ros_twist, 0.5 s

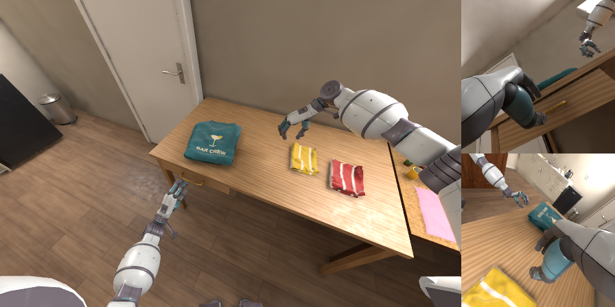R 732 -305 969, 0 0 -100, 6 100 0, 44, tips 22 25 153, 30 90 154, 6 90 154. L 567 250 737, 87 -41 -26, -24 11 -97, 42, tips 21 -27 153, 30 -89 155, 6 -89 154. Base. Head 0 49. Camera 106 0 1546, 66 0 -75, 0 -100 0

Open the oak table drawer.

right_twist: {linear: {x: 0.000, y: 0.000, z: 0.000}, angular: {x: 0.00, y: 0.00, z: 0.00}}
right_gripper: {position: 0.044}
right_thumb: {thumb_x: 0.000, thumb_y: 0.000, thumb_z: 0.000}
right_index: {index_x: 0.000, index_y: 0.000, index_z: 0.000}
right_middle: {middle_x: 0.000, middle_y: 0.000, middle_z: 0.000}
left_twist: {linear: {x: 0.006, y: 0.001, z: -0.005}, angular: {x: 0.00, y: -0.01, z: 0.01}}
left_gripper: {position: 0.042}
left_thumb: {thumb_x: 0.000, thumb_y: 0.000, thumb_z: 0.000}
left_index: {index_x: 0.000, index_y: 0.000, index_z: 0.000}
left_middle: {middle_x: 0.000, middle_y: 0.000, middle_z: 0.000}
cmd_vel: {linear: {x: 0.000, y: 0.000}, angular: {z: 0.000}}
head: {pan: 0.00, tilt: 0.00}
